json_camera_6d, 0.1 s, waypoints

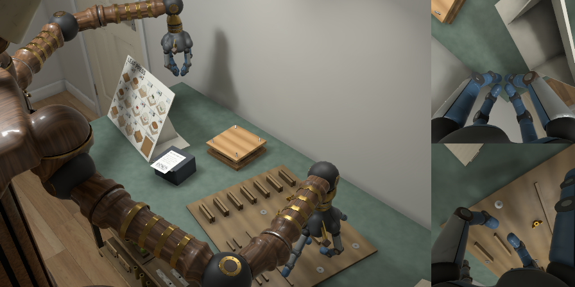R 299 312 1434, 5 80 60, -70 -40 59, 32, tips 0 -26 163, 145 0 159, 0 26 163, -146 0 157. L -150 -305 2004, 5 80 60, -71 45 -54, 16, tips 0 18 179, 18 0 179, 0 -18 178, -18 0 179. Base. Camera 1193, -5 -80 -60
{"right": {"position": [0.299, 0.312, 1.434], "rotation": [-0.711, 0.451, -0.540, -0.702, -0.399, 0.590], "gripper": 0.032, "thumb": [0.000, -0.026, 0.163], "index": [0.145, 0.000, 0.159], "middle": [0.000, 0.026, 0.163], "ring": [-0.146, 0.000, 0.157]}, "left": {"position": [-0.150, -0.305, 2.004], "rotation": [0.706, 0.396, -0.587, -0.706, 0.454, -0.544], "gripper": 0.016, "thumb": [0.000, 0.018, 0.179], "index": [0.018, 0.000, 0.179], "middle": [0.000, -0.018, 0.178], "ring": [-0.018, 0.000, 0.179]}, "base": [0.000, 0.000, 0.000]}

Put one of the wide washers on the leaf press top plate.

{"right": {"position": [0.304, 0.324, 1.428], "rotation": [-0.719, 0.448, -0.532, -0.693, -0.405, 0.596], "gripper": 0.032, "thumb": [0.000, -0.025, 0.163], "index": [0.146, 0.000, 0.158], "middle": [0.000, 0.026, 0.163], "ring": [-0.146, 0.000, 0.157]}, "left": {"position": [-0.150, -0.305, 2.005], "rotation": [0.696, 0.399, -0.596, -0.716, 0.450, -0.534], "gripper": 0.016, "thumb": [0.000, 0.018, 0.179], "index": [0.018, 0.000, 0.179], "middle": [0.000, -0.018, 0.178], "ring": [-0.018, 0.000, 0.179]}, "base": [0.000, 0.000, -0.001]}
